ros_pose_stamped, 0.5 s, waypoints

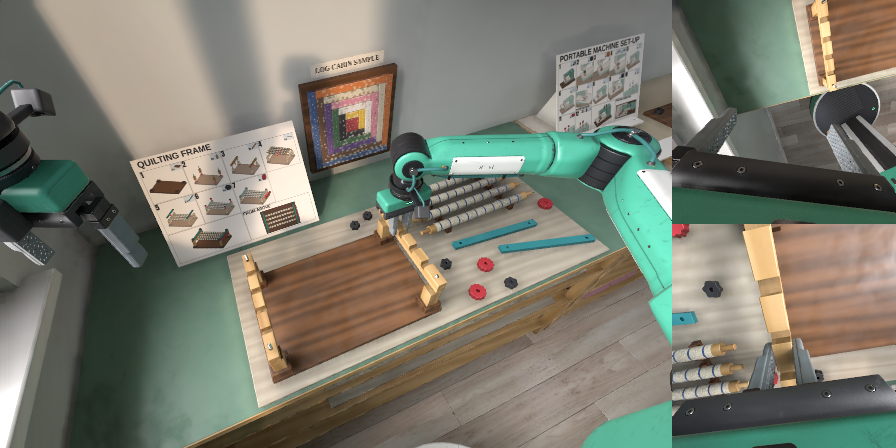R 581 -311 133, 0 1 -100, 34 94 0, 21. L 664 196 426, 0 0 -100, -71 -71 0, 110. Base. Camera 296 112 709, 52 -42 -75, -67 -74 -5
right_pose: {position: {x: 0.5807, y: -0.3107, z: 0.1328}, orientation: {x: -0.174, y: -0.985, z: -0.002, w: 0.002}}
right_gripper: {position: 0.0206}
left_pose: {position: {x: 0.6640, y: 0.1956, z: 0.4265}, orientation: {x: -0.923, y: 0.384, z: -0.001, w: 0.002}}
left_gripper: {position: 0.1100}
base: {forward: 0.0000, left: 0.0000, turn_left: 0.000}

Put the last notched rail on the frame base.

right_pose: {position: {x: 0.5811, y: -0.3100, z: 0.1202}, orientation: {x: -0.174, y: -0.985, z: -0.002, w: 0.003}}
right_gripper: {position: 0.0000}
left_pose: {position: {x: 0.6640, y: 0.1957, z: 0.4265}, orientation: {x: -0.923, y: 0.384, z: -0.001, w: 0.002}}
